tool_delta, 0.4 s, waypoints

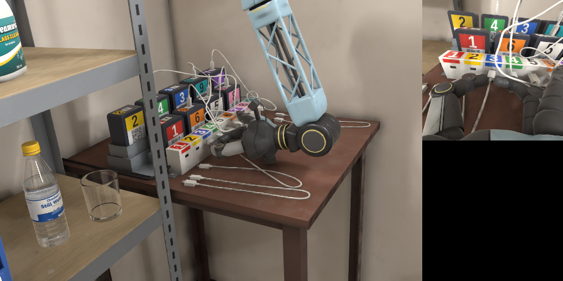R -24 439 1075, -85 19 50, 50 -3 86, 8, tips 0 -20 159, 30 126 156, 0 12 159, -30 125 157. Base. Camera 484, -3 37 93, 100 9 0

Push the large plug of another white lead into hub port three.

R503503518500500499492t500514494i500502498m500481489r500500500 B500500500
